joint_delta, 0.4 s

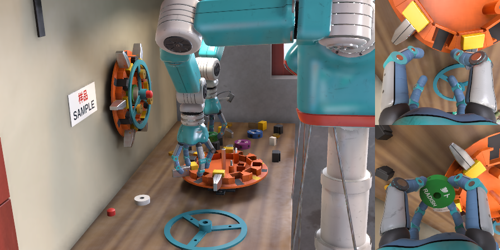R joints 93 42 -122 105 87 -45 -10, 406 -209 110, 0 -5 -100, 3 100 -5, 48, tips 0 -31 123, 31 0 123, 0 31 123, -31 0 123. L joints 92 20 -113 91 -90 48 -54, 397 40 99, 2 -2 -100, -79 -61 0, 60, tips 0 37 123, 38 0 123, 0 -37 123, -36 0 123. Torso joints 587. Base. Camera 98 1233 592, 24 -93 -29, -97 -24 -5

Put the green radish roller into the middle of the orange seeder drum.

R547399548546524453883485t500513496i484500495m500482494r517500494 L412477535253568520122501t500500500i499500500m500500500r500500500 B500500500
